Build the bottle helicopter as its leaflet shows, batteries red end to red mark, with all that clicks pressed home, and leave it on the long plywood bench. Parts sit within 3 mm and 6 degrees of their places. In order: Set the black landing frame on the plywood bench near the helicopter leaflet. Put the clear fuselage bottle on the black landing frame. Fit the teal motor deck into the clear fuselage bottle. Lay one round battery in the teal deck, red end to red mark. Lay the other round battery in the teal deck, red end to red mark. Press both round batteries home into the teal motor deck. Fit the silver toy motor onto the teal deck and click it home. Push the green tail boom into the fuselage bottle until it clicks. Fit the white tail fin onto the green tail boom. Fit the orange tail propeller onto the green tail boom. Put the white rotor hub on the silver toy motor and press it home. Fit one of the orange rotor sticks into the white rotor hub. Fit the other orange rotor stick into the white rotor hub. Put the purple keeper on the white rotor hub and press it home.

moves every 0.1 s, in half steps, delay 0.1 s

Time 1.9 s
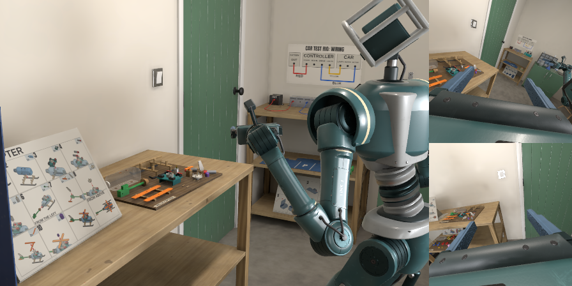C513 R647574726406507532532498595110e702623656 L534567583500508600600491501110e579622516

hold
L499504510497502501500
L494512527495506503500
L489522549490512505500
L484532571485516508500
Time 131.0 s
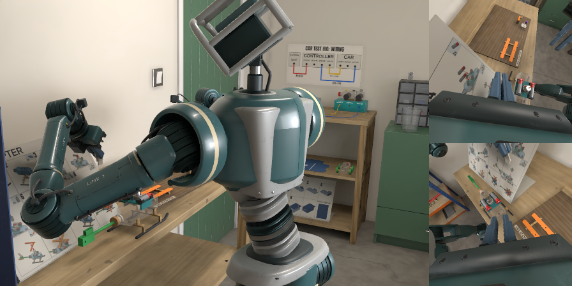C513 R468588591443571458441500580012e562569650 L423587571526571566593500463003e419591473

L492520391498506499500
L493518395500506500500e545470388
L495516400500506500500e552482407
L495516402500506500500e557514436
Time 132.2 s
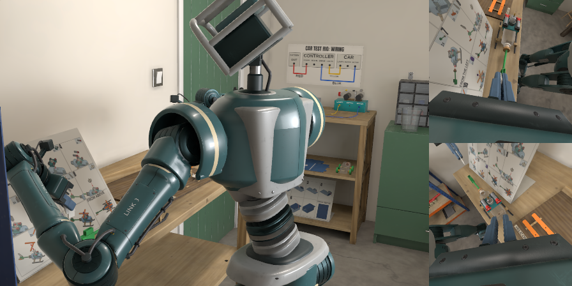C513 R468588591443571458441500580012e562569650 L420603510532571563589500455003e452599432

L498512499
hold
hold
hold
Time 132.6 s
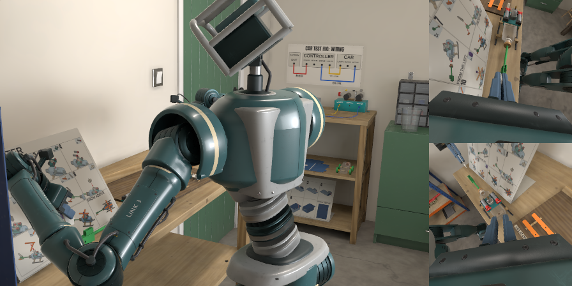C513 R468588591443571458441500581012e562569650 L419607510532571563589500454003e453600432

hold
hold
L501500503
hold
L502500501
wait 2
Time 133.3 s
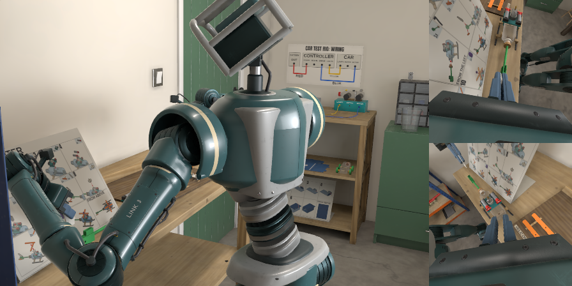C513 R468588591443571458441500581012e562569650 L420607510532571563589500454003e453600432

L501500503
L510504509
L520508517500498500500
L528512523
L530514526
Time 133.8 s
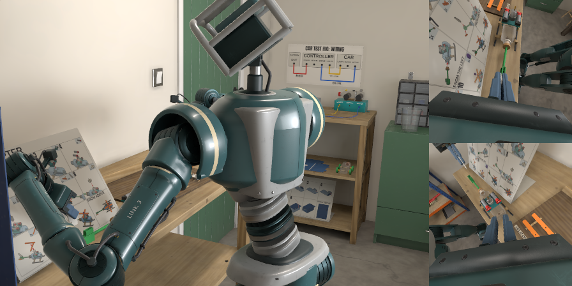C513 R468588591443571458441500581012e562569650 L422608512532571563589500454003e454601432

L526512525501500498500
L519508519
L510508509
L503512503
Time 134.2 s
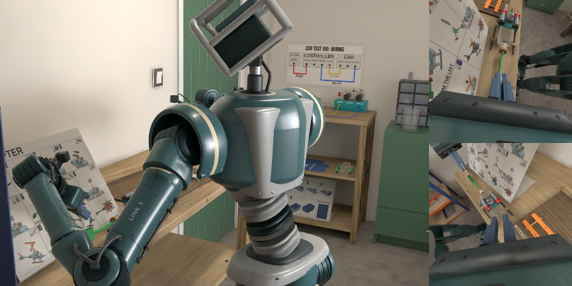C513 R468588591443571458441500581012e562569650 L427610517532571563589500455003e456603433

L500514500
L500516500
L500516500
L498514499
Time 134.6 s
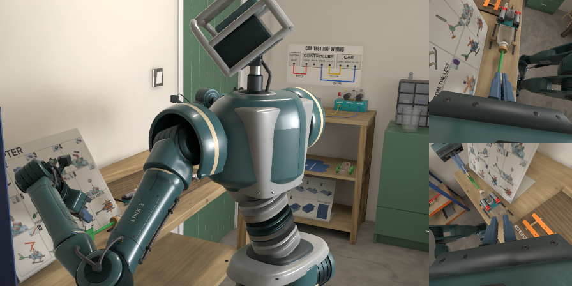C513 R468588591443571458441500581012e562569650 L428613518532570563589500455003e457604433

L498508499
hold
hold
hold
hold
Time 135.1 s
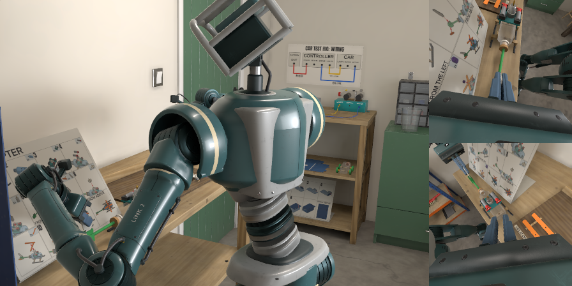C513 R468588591443571458441500581012e562569650 L428615518532570563589500455003e458604433

L500500500500500500513
hold
hold
hold
hold
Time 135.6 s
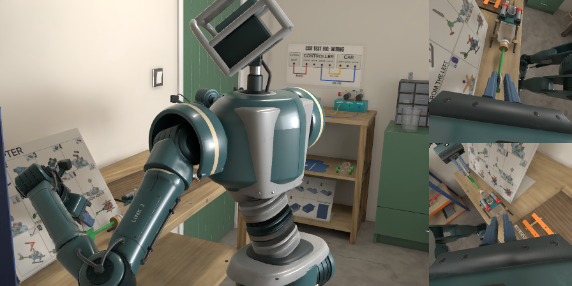C513 R468588591443571458441500581012e562569650 L428615518532570563589500455016e458604433

hold
hold
hold
hold
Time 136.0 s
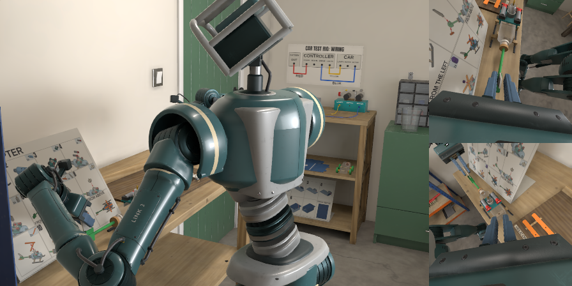C513 R468588591443571458441500581012e562569650 L428615518532570563589500455016e458604433

hold
hold
L500486500
L500468500
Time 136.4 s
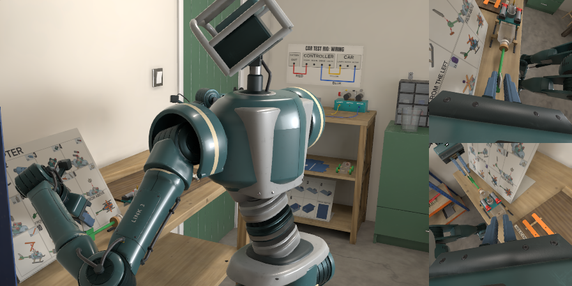C513 R468588591443571458441500581012e562569650 L428615518532570563589500455016e458604433

L500450500
L497438503500496500500
L485428514500480500500
L469422526500466500500
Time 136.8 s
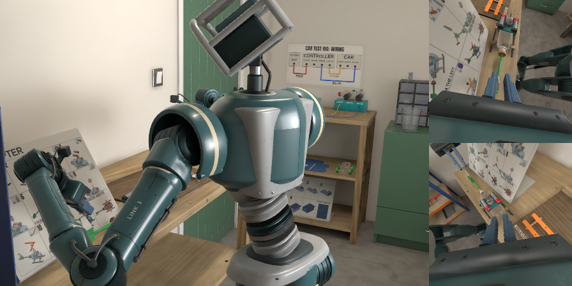C513 R468588591443571458441500581012e562569650 L427605518531571564590500456016e454601433

L459420531500456500500
L456420533500454500500
L462430528502458501500
L470442524503466499500
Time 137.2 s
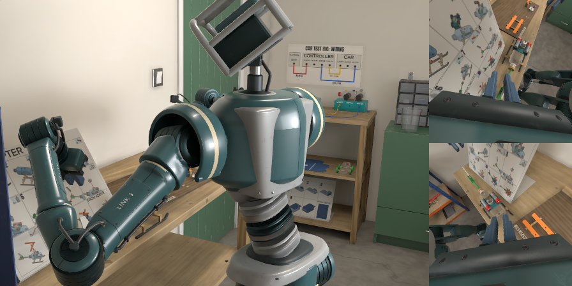C513 R468588591443571458441500581012e562569650 L419588524511571569599500484016e444592433

L478458516501474498500
L484472510500482500500
L492486506
hold
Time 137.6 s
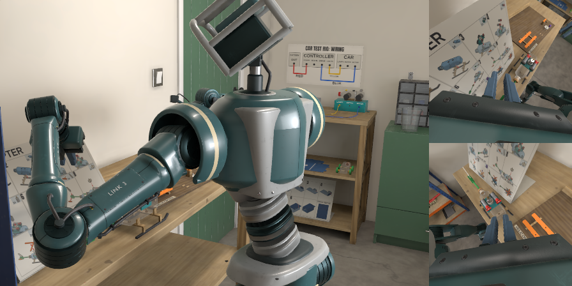C513 R468588591443571458441500581012e562569650 L414578528497571570600500505016e438584433

hold
hold
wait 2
B500497499
B501493496
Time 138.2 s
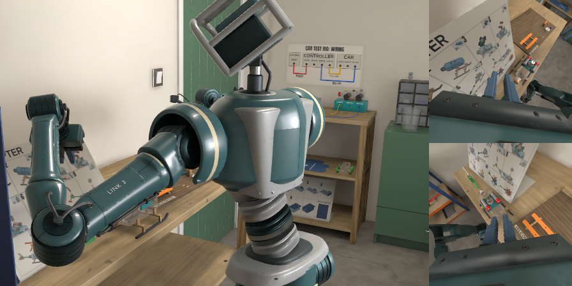C513 R468588591443571458441500581012e562569650 L413578528496571570600500506016e438583433

B501489493
B502484491
B502480489
B503476487
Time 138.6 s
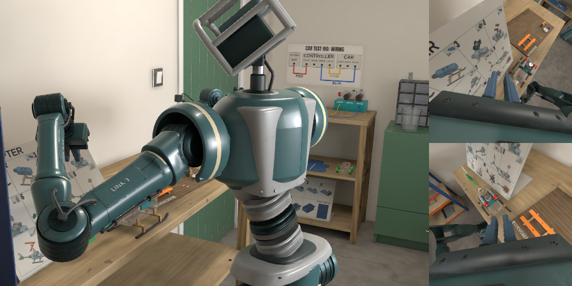C513 R472588595442571459442500582012e567569653 L416578533497571571600500504016e439583438

B503473484
B503470482
B503467481
B503465480
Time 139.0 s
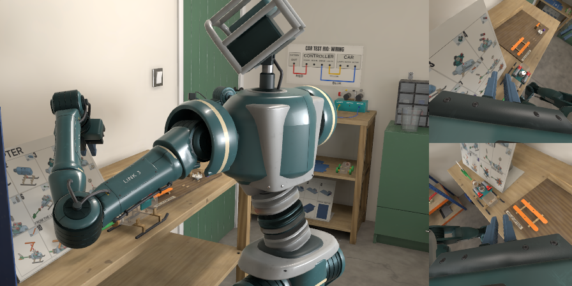C513 R482588607441571462446500584012e580569661 L424578548501571571600500499016e442583452

B504463479
B504462479
B504462479
B504463479
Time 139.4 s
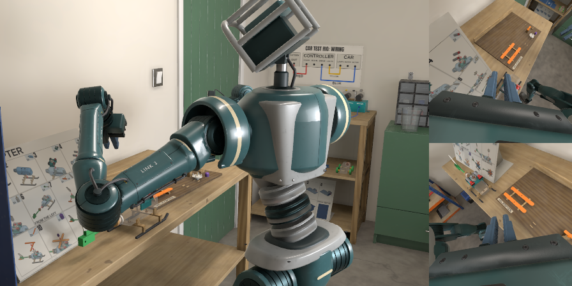C513 R497588623438571466451500587012e598569670 L435578568505571570600500493016e447583471

B504464479
B503465479
B503466480
B503468482
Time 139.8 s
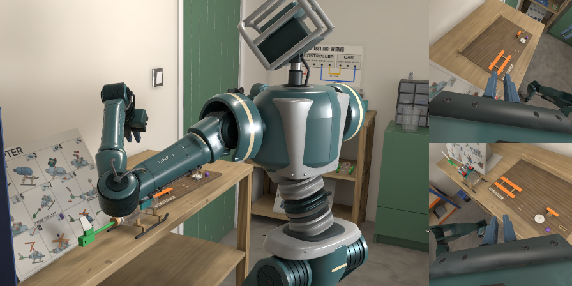C513 R515588640436571470458500591012e621569680 L449578589510571570599500486016e455583493

B503472484
B503476486
B502479488
B502483491
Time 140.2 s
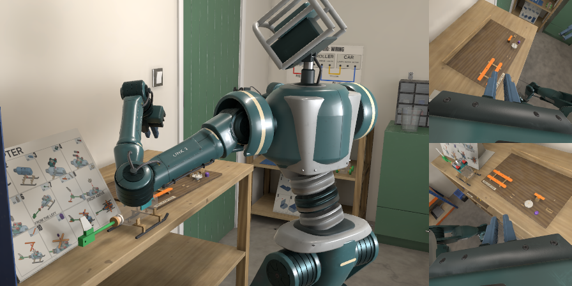C513 R526588649435571473462500592012e632569684 L458578601513571569598500482016e460583503

B501487493
B501492495
hold
hold
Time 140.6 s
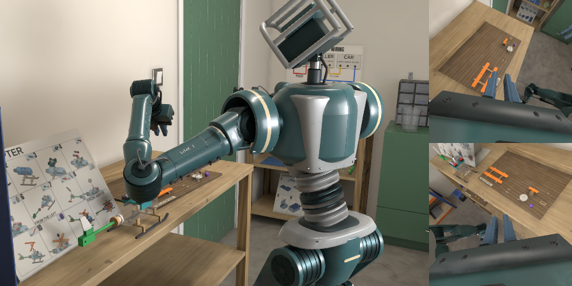C513 R533588654434571474464500593012e639569687 L464578608514571569598500480016e463583510

hold
hold
hold
hold
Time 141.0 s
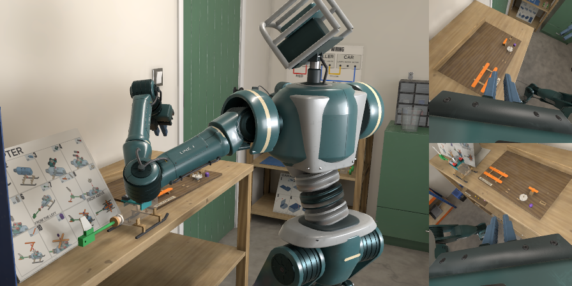C513 R533588654434571474464500593012e639569687 L464578608514571569598500480016e463583510

Le499514510
Le500528521
Le499536529
Le500538534
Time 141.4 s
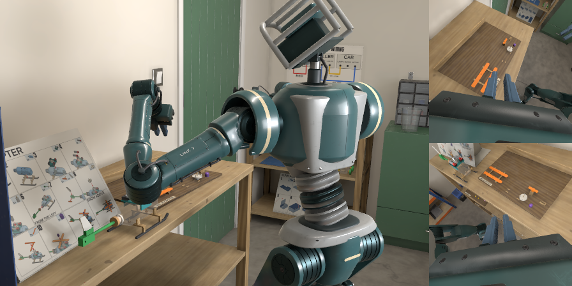C513 R533588654434571474464500593012e639569687 L464578608515571569598500479016e463586512

Le500536534
L498500499
hold
hold
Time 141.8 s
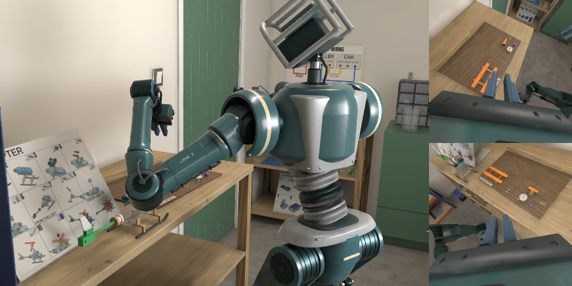C513 R533588654434571474464500593012e639569687 L464578608515571569598500479016e463593518

hold
L504508514494492500540
L510518528488486498540
L512522537484482497540e472442504
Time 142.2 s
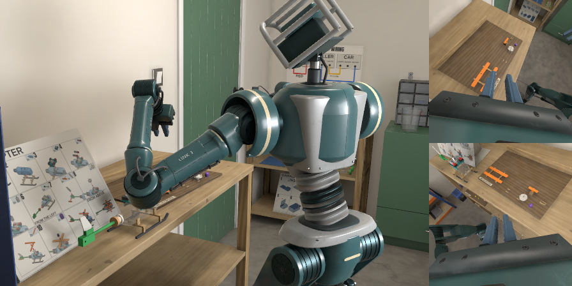C513 R533588654434571474464500593012e639569687 L464579610512573567599499483026e462591518

L512522537482480497534e467434511
L512524537482478499500e468448530
L511528539482476499500e471488560
L512530543480474496500e478526600
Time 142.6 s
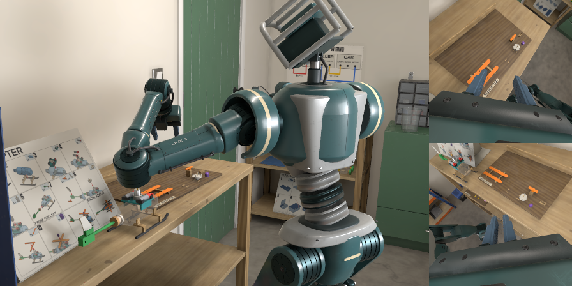C513 R533588654434571474464500593012e639569687 L467584618503581558600497499062e455578521

L516532549476474495500e484540621
L519532554474472496500e489522624
L525540566469464492500e492498627
L531546577466458489500e497478631
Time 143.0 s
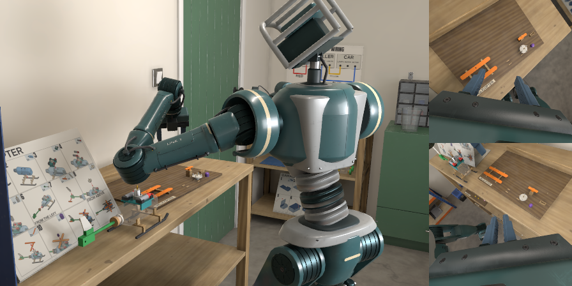C513 R533588654434571474464500593012e639569687 L470591629495591542598495520065e451584544

L533550582464458487500e505468625
L534550580465456485500e515464615
L534548580466456481500e521458607
L538546581469456478500e529458601
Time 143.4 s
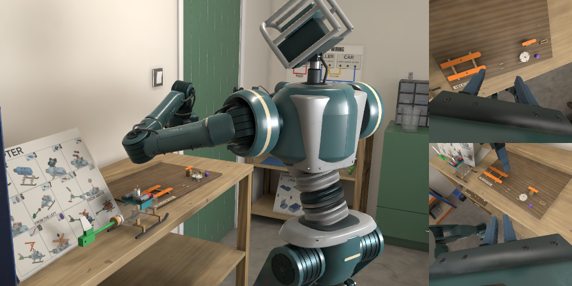C513 R533588654434571474464500593012e639569687 L477601647495599515585497552065e452578571

L539546583470456474500e538460595
L538544581473456473500e546468589
L533540575476460476500
L529534563481466480500
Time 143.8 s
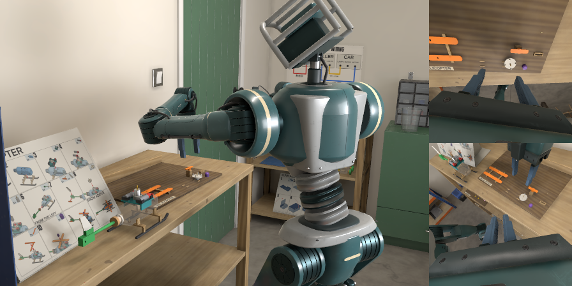C513 R533588654434571474464500593012e639569687 L485610664511599493564499577065e460569593

L522526544486476483500
L515516528493486489500
L509508513497494495500
L503504503501498498500
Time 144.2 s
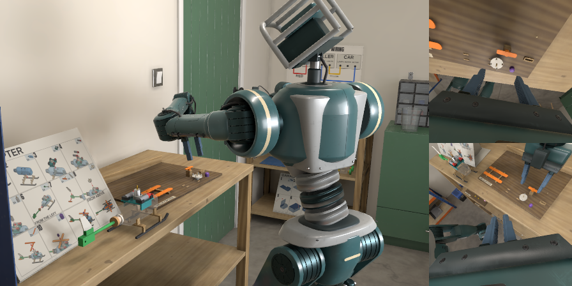C513 R533588654434571474464500593012e639569687 L489615672521597486551501586065e470570605

L500502500
hold
hold
L492508506
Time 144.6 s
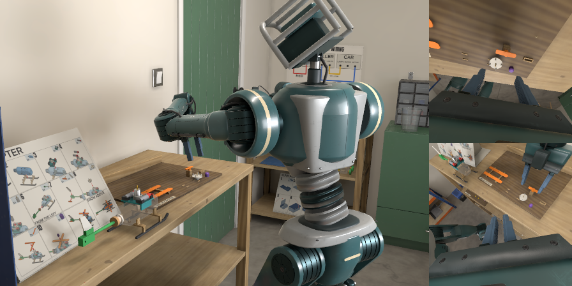C513 R533588654434571474464500593012e639569687 L489615673522597487550500586065e470570605

L482518511
L476528516
L474532517
L481534513500502500500
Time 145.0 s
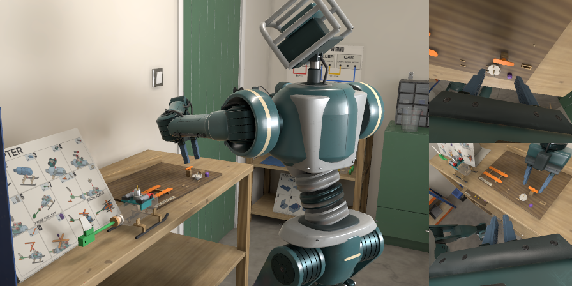C513 R533588654434571474464500593012e639569687 L485619675522597487551500586065e472570607

L489530507
L497526503
L498522499
L500514500
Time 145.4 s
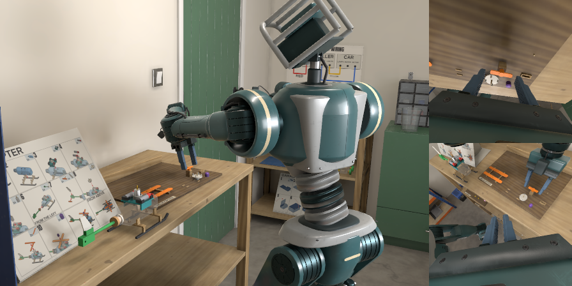C513 R533588654434571474464500593012e639569687 L483625677522597486551500586065e475572609

hold
hold
L500500500500500500497
hold
